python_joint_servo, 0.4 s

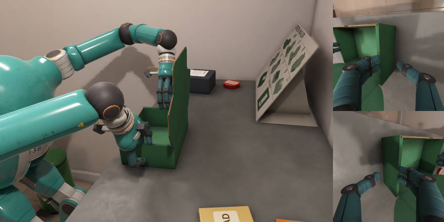R joints 118 71 -72 88 121 -72 -52, 583 -125 922, 3 53 -85, -8 84 53, 37, tips 0 -27 145, 12 28 146, -12 28 146. L joints 124 78 -82 95 124 -66 -48, 570 146 924, 9 -52 -85, -1 85 -52, 35, tips 0 26 145, 12 -26 146, -12 -26 147. Torso joints 329. Base. Camera 829 -660 1321, -28 85 -44, 96 28 -7
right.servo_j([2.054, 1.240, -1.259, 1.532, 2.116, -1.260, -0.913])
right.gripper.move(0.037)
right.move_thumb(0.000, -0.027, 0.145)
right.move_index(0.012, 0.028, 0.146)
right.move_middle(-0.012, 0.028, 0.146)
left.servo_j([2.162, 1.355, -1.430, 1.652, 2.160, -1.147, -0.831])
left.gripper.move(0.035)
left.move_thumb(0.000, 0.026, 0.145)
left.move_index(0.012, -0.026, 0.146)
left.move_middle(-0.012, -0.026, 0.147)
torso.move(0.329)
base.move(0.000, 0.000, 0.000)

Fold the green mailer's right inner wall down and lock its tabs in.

right.servo_j([2.090, 1.226, -1.278, 1.517, 2.110, -1.295, -0.894])
right.gripper.move(0.030)
right.move_thumb(0.000, -0.026, 0.145)
right.move_index(0.012, 0.021, 0.147)
right.move_middle(-0.012, 0.022, 0.146)
left.servo_j([2.186, 1.341, -1.431, 1.642, 2.145, -1.194, -0.807])
left.gripper.move(0.027)
left.move_thumb(0.000, 0.027, 0.145)
left.move_index(0.012, -0.013, 0.145)
left.move_middle(-0.012, -0.023, 0.147)
torso.move(0.331)
